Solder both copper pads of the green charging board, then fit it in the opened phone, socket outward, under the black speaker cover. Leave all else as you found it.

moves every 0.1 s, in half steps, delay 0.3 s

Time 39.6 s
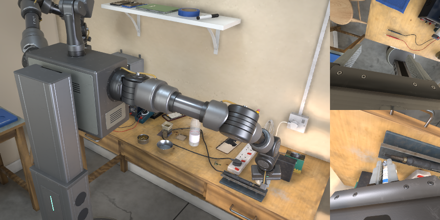C528 R614724496521593531403517515012e561618447 L386659669500600500586500449110e339563636

hold
hold
hold
hold
hold
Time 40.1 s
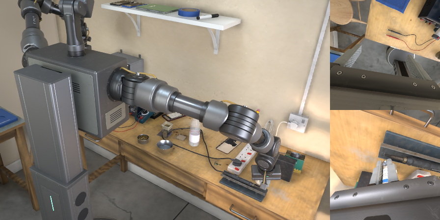C528 R614724496521593531403517515012e561618447 L386659669500600500586500449110e339563636

hold
hold
hold
hold
hold
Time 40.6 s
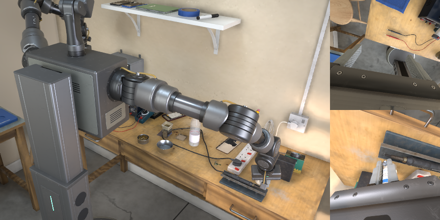C528 R614724496521593531403517515012e561618447 L386659669500600500586500449110e339563636

hold
hold
hold
hold
hold
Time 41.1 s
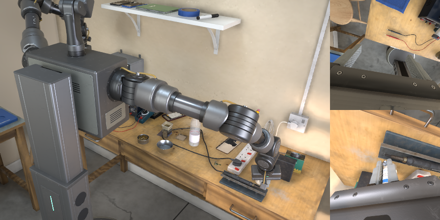C528 R614724496521593531403517515012e561618447 L386659669500600500586500449110e339563636

hold
hold
hold
hold
hold
